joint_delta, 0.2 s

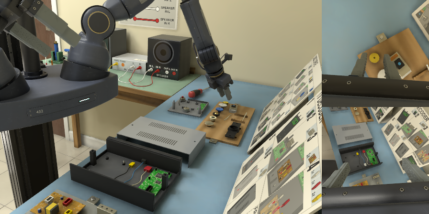R joints -17 5 -22 114 37 54 56, 415 -130 363, 24 70 -67, 95 -3 31, 110. L joints 57 41 0 98 61 -19 127, 326 660 54, 15 52 -84, 96 -28 0, 34. Torso joints 576. Base. Camera 883 -364 454, -62 68 -38, 73 69 4

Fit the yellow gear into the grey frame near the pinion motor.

R500501500500500500500500 L500500500500500499500500 B500500500
